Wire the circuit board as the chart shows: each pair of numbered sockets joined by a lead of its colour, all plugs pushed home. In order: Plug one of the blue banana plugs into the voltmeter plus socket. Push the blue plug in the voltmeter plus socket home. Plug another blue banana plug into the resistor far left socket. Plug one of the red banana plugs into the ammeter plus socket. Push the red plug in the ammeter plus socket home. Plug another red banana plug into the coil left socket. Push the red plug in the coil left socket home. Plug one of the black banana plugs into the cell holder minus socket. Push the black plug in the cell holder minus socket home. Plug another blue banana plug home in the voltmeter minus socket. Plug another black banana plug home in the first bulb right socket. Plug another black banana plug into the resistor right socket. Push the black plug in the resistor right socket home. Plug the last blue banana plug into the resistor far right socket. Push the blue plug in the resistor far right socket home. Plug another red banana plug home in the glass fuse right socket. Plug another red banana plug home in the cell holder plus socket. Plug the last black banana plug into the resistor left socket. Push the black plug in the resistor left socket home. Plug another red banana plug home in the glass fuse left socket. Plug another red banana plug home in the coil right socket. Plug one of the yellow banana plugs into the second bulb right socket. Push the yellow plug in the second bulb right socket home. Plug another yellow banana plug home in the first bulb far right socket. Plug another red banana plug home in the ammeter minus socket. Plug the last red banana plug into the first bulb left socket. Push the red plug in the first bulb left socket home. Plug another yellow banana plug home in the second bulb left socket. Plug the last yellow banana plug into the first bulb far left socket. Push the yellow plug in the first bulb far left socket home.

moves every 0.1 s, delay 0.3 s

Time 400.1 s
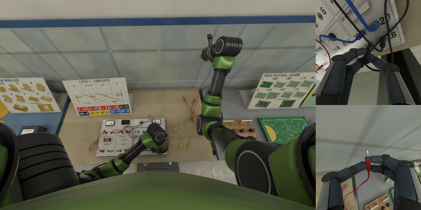C562 R577619397545554571584447487006t500488628i512512631m488511630e560643297 L495707278469595494579522443000t500501643i512487645m488501645e432656235 E500562

R497481480507502503500 L500510499
R497480482507502503500 L500512499
R497479483507502503500 L499512500
R497478484507503503500 L499510500i500522491
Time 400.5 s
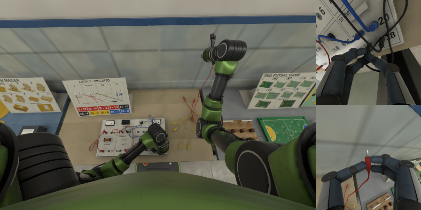C562 R577614392545550574585450482006t500488628i512512631m488511630e560645294 L495708277469595495579522443000t500501643i512487645m488501645e432656236 E500562

R497478485507503504500 L499511500
R497478487507502504500
R498477489508502504500 L498510500
R498476489508502503500 L498510499
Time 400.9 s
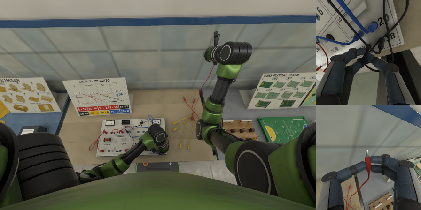C562 R576606386546545577586455475006t500488628i512512631m488511630e560646292 L495709278469595495579523443000t500500643i512486645m488501645e432656236 E500562

R498476490508502503500 L499510499
R498476490507501503500
R498476491507501503500 L500510500
R498475492507501503500 L499510501
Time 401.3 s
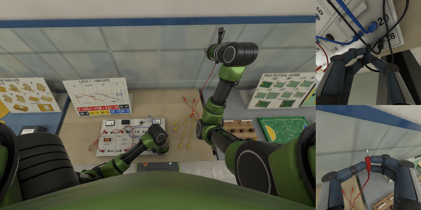C562 R575598382546541579587462469006t500488628i512512631m488511630e560645293 L495709278469595495579523443000t500500642i512486645m488501645e432656236 E500562

R498475494507501503500
R499478495506501503500 L499510501t500479486i500522492m500518489
R499483497505501502500 Lt500482489i500519493m500515491
R500489498 Lt500485492i500516495m500512493
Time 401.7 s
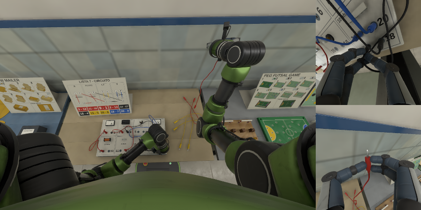C562 R574590379545536582588467465006t500488628i512512631m488511630e561644295 L496709278469595495579523443000t500499642i512485645m488501645e432656236 E500562

R500494499502500501500t500505497m500496499 Lt500489495i500513497m500509496
Lt500493497i500510498m500506497
Lt500497500i500507500m500504499
Lt500499501i500505501m500502499
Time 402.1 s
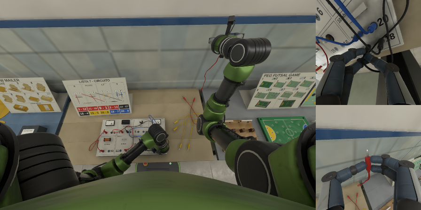C562 R574584378545532583588471463006t500488628i512512631m488511630e561643297 L496709278469595495579523443000t500499642i512485645m488501645e432656236 E500562

Li500505500
Rt500506497i500495498m500495497 Lm500504498
hold
hold
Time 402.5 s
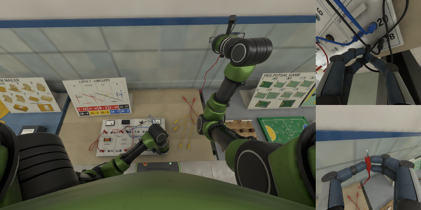C562 R574583378545532583589472463006t500488628i512512631m488511631e561642298 L496709278469595495579523443000t500499643i512484646m488498647e432656236 E500562

hold
hold
hold
hold
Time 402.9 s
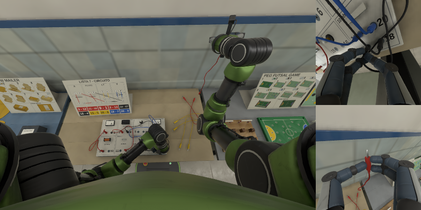C562 R574583378545532583589472463006t500488628i512511631m488511631e561642298 L496709278469595495579523443000t500499643i512484645m488497647e432656236 E500562

hold
hold
hold
hold
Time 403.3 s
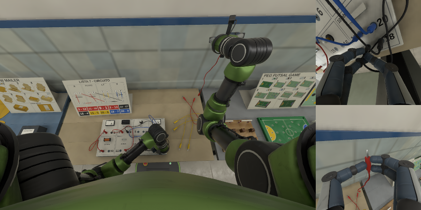C562 R574583378545532583589472463006t500488628i512511631m488511631e561642298 L496709278469595495579523443000t500499643i512484645m488497647e432656236 E500562

hold
hold
hold
hold
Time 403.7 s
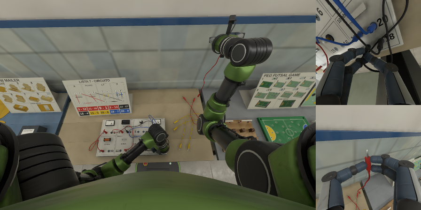C562 R574583378545532583589472463006t500488628i512511631m488511631e561642298 L496709278469595495579523443000t500499643i512484645m488497647e432656236 E500562

hold
hold
hold
hold
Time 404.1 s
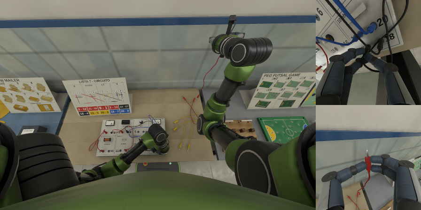C562 R574583378545532583589472463006t500488628i512511631m488511631e561642298 L496709278469595495579523443000t500499643i512484645m488497647e432656236 E500562

hold
hold
hold
hold
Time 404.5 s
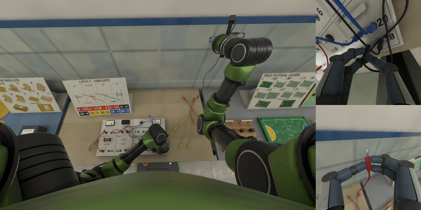C562 R574583378545532583589472463006t500488628i512511631m488511631e561642298 L496709278469595495579523443000t500499643i512484646m488497647e432656236 E500562

hold
hold
hold
hold
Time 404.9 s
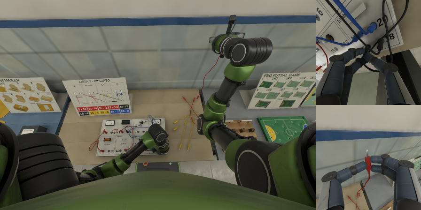C562 R574583378545532583589472463006t500488628i512511631m488511631e561642298 L496709278469595495579523443000t500499643i512484646m488497647e432656236 E500562

hold
hold
hold
hold
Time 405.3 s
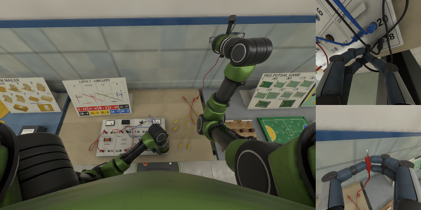C562 R574583378545532583589472463006t500488628i512511631m488511631e561642298 L496709278469595495579523443000t500499643i512484646m488497647e432656236 E500562

hold
hold
hold
hold
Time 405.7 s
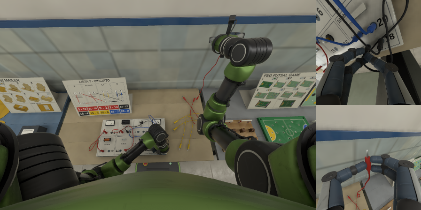C562 R574583378545532583589472463006t500488628i512511631m488511631e561642298 L496709278469595495579523443000t500499643i512484646m488497647e432656236 E500562

hold
hold
hold
hold
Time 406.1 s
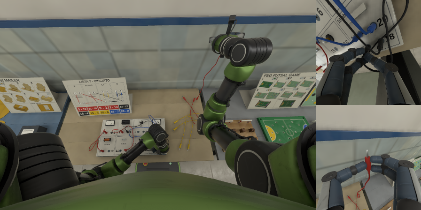C562 R574583378545532583589472463006t500488628i512511631m488511631e561642298 L496709278469595495579523443000t500499643i512484646m488497647e432656236 E500562

hold
hold
hold
hold
R492501502499499502500 L498509501
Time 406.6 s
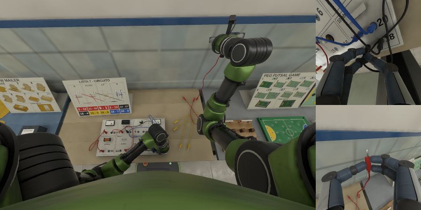C562 R574583378545532583589472463006t500488628i512511631m488511631e561642298 L496709278469595495579523443000t500499643i512484646m488497647e432656236 E500562

R484502505498498503500 L498507500t500504501i500505500m500501499
R469503509497497506500 L498505500t500512502i500501501m500492500
R457504513496495509500 L498503500t500519503i500499501m500486500
R446505516494494512500 L499502500t500517503m500486501
R440507517492494513500t500505498m500494497 L499499499i500499500m500487501
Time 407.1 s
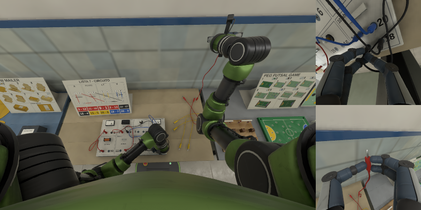C562 R571584378543534583590473465006t500488628i512511631m488511631e560642298 L495709278469595495579523443000t500500643i512484646m488497646e432656236 E500562

R438510517490494513500 L500498499t500504500m500490501
R438514518488495512500 L500497499m500492501
R440518520486495511500 L500491500
R442523520484496510500 L500483501
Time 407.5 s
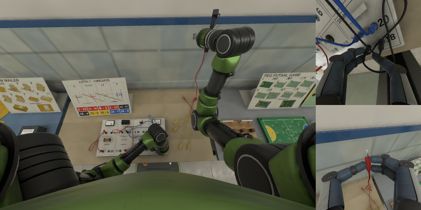C562 R554585383533545583594483471006t500488628i512511631m488511631e554639302 L495709278469595494579522443017t500518646i512482647m488485646e432656236 E500562

R445528518482497509500 L499473502m500502500
R447533514481499508500 L498466503501501499500t500502500i500498500m500501500
R451539507480500508500 L496463507503502496500m500501500
R455544500480501507500 L493464510505503493500i500499500
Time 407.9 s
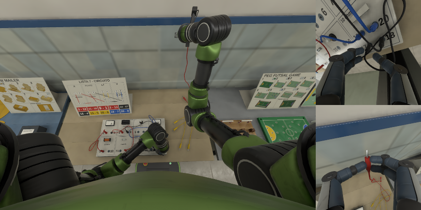C562 R534592390523561575597490478006t500488629i512511631m488511631e546634307 L495706278469595494579522443021t500518646i512482647m488479647e432656236 E500562

R460548491480502506500 L490468515508505489500t500501500
R464552485480503505500 L487473518512506486500
R467554481480504504500 L484476522515507484500m500501500
R469555479479505503500 L483477524518506483500
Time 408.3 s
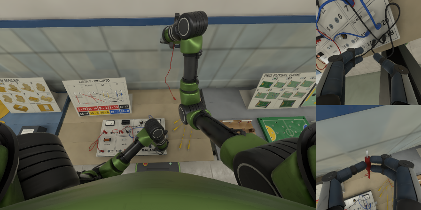C562 R518605392518578559598494479006t500488629i512511631m488511631e539631309 L494694281474597498579520442023t500520646i512481647m488480647e433656235 E500562

R471555476479505502500 L482479527519505484500
R473555474479505502500 L481480528520503485500
R474554472479506501500 L480482529520502487500
R475554471479506500500 L479484530520500489500
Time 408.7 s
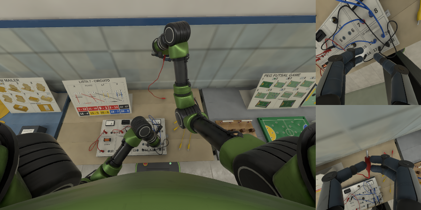C562 R507622386517591539597492476006t500488629i512511631m488511630e535634306 L489685288493598516578515439023t500521646i512481647m488481647e429654227 E500562

R476553469479507499500 L478485531521500491500
R476552468479507498500 L478486532521499493500
R476552466478507496500 L479486533522499494500
R476551465478507495500 L481486535523499496500
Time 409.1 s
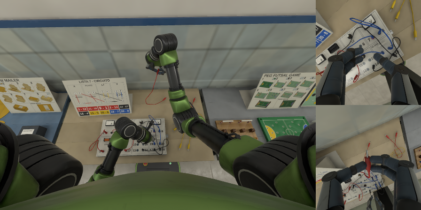C562 R499640377518597515595487473006t500488629i512511631m488511630e533636301 L483679299508593537579517441023t500521646i512481647m488481647e429651216 E500562

R476550463477507494500 L485486536524501497500
R476548463478507493500 L489486538525502498500
R477543464479506492500 L493486539525503498500
R480536468482505493500 L496485539525503499500
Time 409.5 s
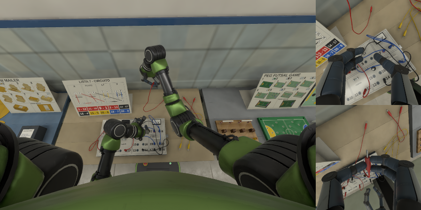C562 R492655367522597493592477470006t500488629i512511631m488511630e530638298 L477674309513582555581523446023t500521646i512481647m488481647e435648207 E500562

R486526477487503494500 L498486539524503499500
R492516485492502497500 L499488538522502500500
R496508492496501498500 L502494536518501500500
L505501532513500500500
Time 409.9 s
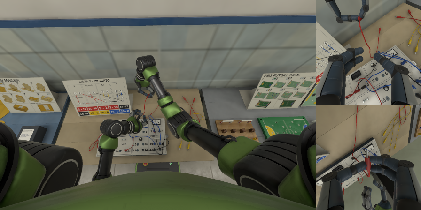C562 R484670354529589466587460471006t500488629i512511631m488511630e526638296 L474668324517561577580537453023t500521646i512481647m488481647e439648206 E500562

L506508525
L506511518
Rt500506497i500497499 L505510510
L503507505
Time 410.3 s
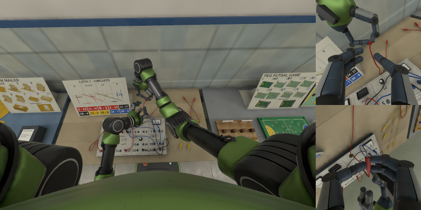C562 R482673351531587461586457472006t500488629i512511631m488511630e524637296 L475666336519545587579546460023t500521646i512481647m488481647e440650210 E500562

hold
hold
L501501499
hold
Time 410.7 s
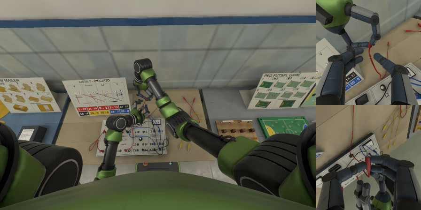C562 R482673351531587461586457472006t500488629i512512631m488511631e524637296 L476669340518544588579546460023t500521646i512481647m488481647e440651213 E500562

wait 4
L500500499
hold
hold
L502501502
L504502506499501500500
L506504512
L508505516498502500500t500496500i500504500m500505500
R501501499 L508506516t500495500i500505500
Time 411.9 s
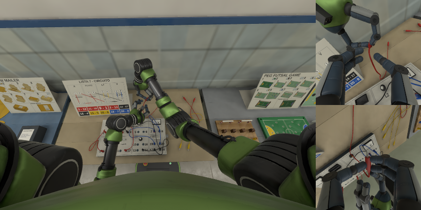C562 R483673351531587461586457472006t500488629i512512631m488511631e524637296 L476669340518544588579546460023t500521646i512481647m488481647e440651214 E500562

L507505514t500495500i500505500m500506500
L505504509t500495500i500505500m500505500
Lt500497499i500502499m500503499
L502501502t500488495i500509497m500509496
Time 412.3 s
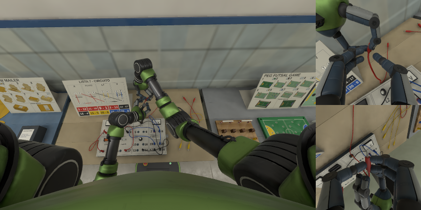C562 R483673351531587461586457472006t500488629i512512631m488511631e524637296 L478670345520545587579545458017t500518646i512483647m488484647e441653220 E500562

Lt500496499i500503499m500503499
Rt500506496i500496497m500495497 Lt500490495i500509497m500508497
Rt500505497i500497498m500497498 Lt500484492i500514494m500511495
Rt500502499i500499500m500499500 Lt500483491i500516494m500511495
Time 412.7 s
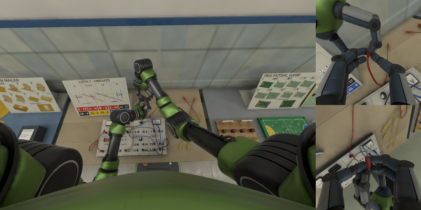C562 R483673351531587461586457472006t500488629i512512631m488511630e525637296 L480671347520546587579545458007t500513645i512487646m488490646e441654222 E500562

Rt500499500i500501501m500501501 Lt500486493i500515494
Rt500498500i500502500m500503501 Lt500488494m500503499
Rt500497500i500504500m500504501 Lt500489495
Rt500496500i500505500m500505501 Lt500490496m500502500
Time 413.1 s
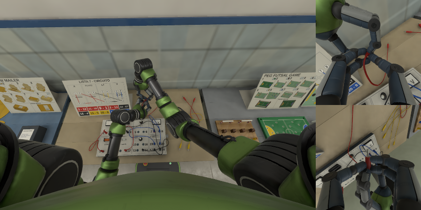C562 R483673351531587461586457472006t500488629i512512631m488510629e524637296 L480671347520546587579545458000t500508643i512488646m488499642e441654223 E500562

Rt500494499i500506499m500508501 Li500514494
Rm500508501 Lt500491497i500514495m500501500
Rt500498500m500505501 Lt500492497i500513496
Ri500501500m500501501 Lt500493497i500511496m500499500
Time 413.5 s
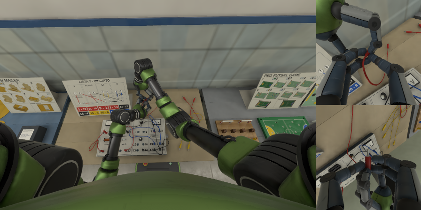C562 R483673351531587461586457472013t500484629i512515632m488513629e524637296 L480671347520546587579545458000t500508643i512488646m488499642e441654223 E500562

Rm500499500 Lt500491496i500514494m500502499
R500499500 L500501498t500482491i500521490m500509496
R500498501 L499500497t500478487i500525487m500513493
R499494504 L498499494t500478487i500526487
